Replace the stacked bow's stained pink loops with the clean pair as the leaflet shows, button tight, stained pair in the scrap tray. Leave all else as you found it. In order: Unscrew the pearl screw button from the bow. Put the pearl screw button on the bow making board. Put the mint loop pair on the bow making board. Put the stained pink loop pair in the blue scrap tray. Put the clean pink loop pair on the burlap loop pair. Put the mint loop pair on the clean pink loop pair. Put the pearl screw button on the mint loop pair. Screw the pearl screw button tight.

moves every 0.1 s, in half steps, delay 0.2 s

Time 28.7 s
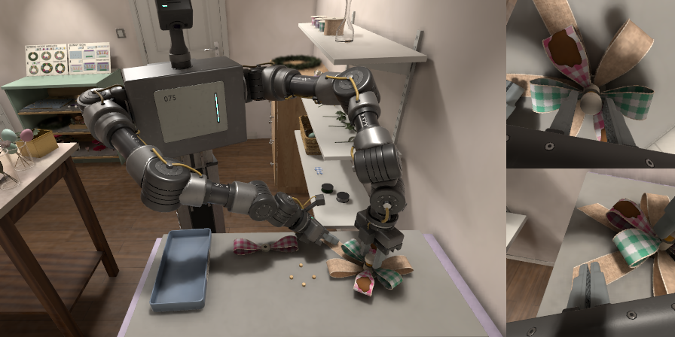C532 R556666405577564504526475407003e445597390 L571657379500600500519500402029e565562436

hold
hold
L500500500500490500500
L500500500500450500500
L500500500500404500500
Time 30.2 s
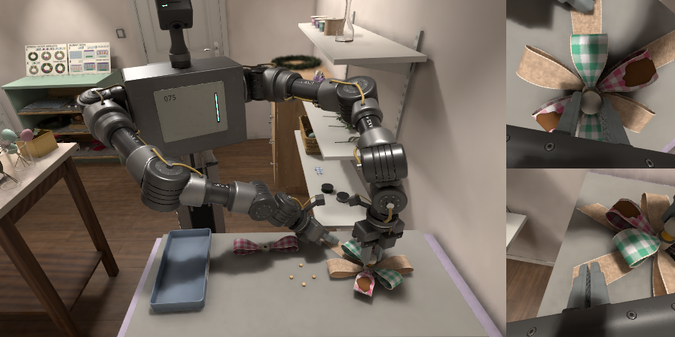C532 R556666405577564504526475407003e445597390 L571657379500600500587500549026e568569437

Re504496502 L500500500502366500500e498500498
L500500500502366500500e500504498
L500500500502364500500e494500496
L500500500502366500500e496498496
L500500500502366500500e496498496
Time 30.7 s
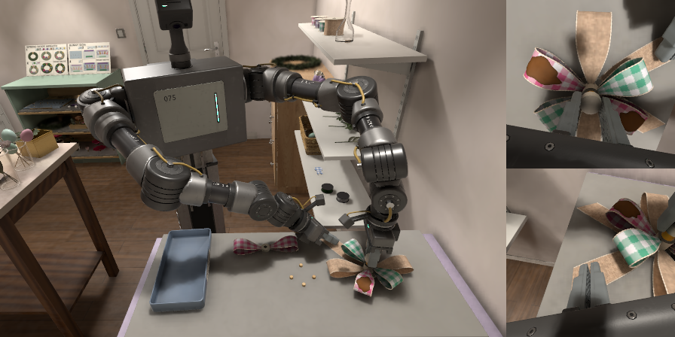C532 R556666405577564504526475407003e446596390 L571657379500600500507501600026e568570438

L500500500502366502500e498498498
L500500500502366502500e496498496
L498500500502366502500e496498496
L498500500502366502500e494502496
L498500500502366502500e498502498
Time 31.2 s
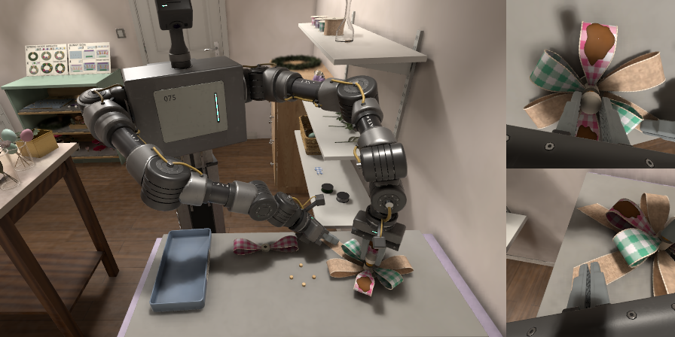C532 R556666405577564504526475407003e446596390 L571657380500600499408500540026e568569438

L500500500500366502500e498500500
L500500500500372502510
L500500500500414500509
L500500500500462500500
hold
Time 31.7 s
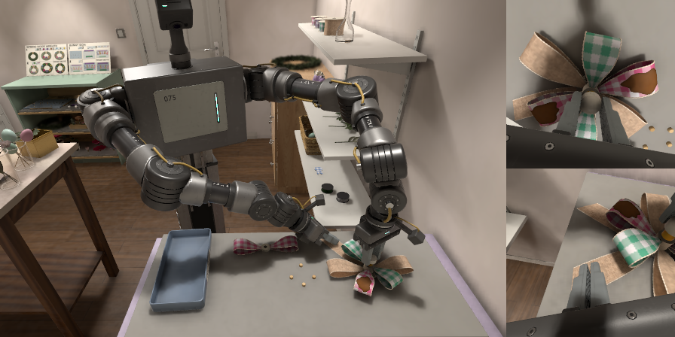C532 R556666405577564504526475407003e446597390 L571657379500600500422500438027e568570438

hold
hold
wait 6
L500500500500550500500e498486500
L500500500500598500500
L500500498500630500500
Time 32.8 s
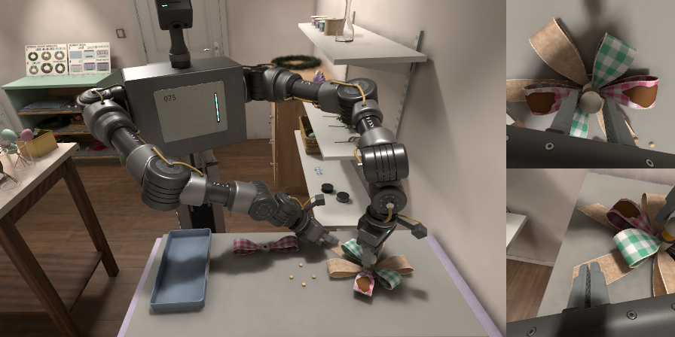C532 R556666405577564504526475407003e446597390 L571657379500600500426500433035e568570438

L500500498500634500500e490472494
L502502500500634500500
L502500500500634500500e496484498
L500502500500634500500e500500500
L500500500500634500500e500502500
